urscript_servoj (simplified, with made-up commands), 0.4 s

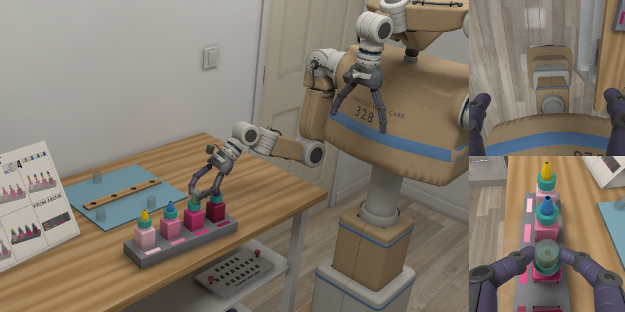R joints 6 -6 11 115 9 -72 75, 488 -353 153, 72 -11 -68, -15 -99 0, 22, tips 0 -19 145, 0 19 146. L joints 156 -6 -111 89 -56 66 -77, 283 20 469, 0 0 -100, 0 -100 0, 126, tips 0 75 146, 0 -74 147. Torso joints 643. Base. Camera 1457 680 973, -66 -61 -44, -70 71 7
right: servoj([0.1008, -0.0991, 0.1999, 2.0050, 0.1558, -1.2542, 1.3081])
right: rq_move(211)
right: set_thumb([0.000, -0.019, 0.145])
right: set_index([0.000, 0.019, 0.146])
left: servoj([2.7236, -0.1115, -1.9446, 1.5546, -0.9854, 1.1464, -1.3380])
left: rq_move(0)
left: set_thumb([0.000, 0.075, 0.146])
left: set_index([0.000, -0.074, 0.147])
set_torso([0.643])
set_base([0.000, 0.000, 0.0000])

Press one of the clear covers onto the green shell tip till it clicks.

right: servoj([0.0879, -0.1269, 0.2312, 1.9644, 0.1222, -1.1945, 1.3031])
right: rq_move(241)
right: set_thumb([0.000, 0.006, 0.134])
right: set_index([0.000, -0.017, 0.127])
left: servoj([2.7227, -0.1143, -1.9487, 1.5498, -0.9845, 1.1483, -1.3412])
set_base([0.000, 0.000, 0.0001])
